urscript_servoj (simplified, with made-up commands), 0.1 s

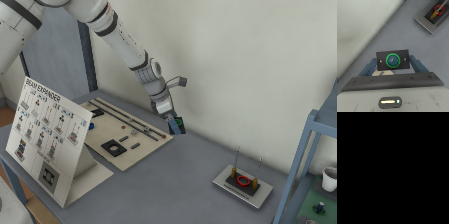R joints 2 41 100 -37 22 74, 688 -72 136, 34 -24 -91, -68 -73 -6, 94. Torso joints 558. Base. Camera 93 -557 629, 65 57 -51, 66 -75 0
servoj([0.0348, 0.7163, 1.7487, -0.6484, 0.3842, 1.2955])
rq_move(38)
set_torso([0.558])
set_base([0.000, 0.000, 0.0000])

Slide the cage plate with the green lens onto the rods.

servoj([0.1212, 0.6966, 1.7451, -0.5114, 0.3488, 0.9736])
rq_move(61)
set_base([0.000, 0.000, -0.0001])
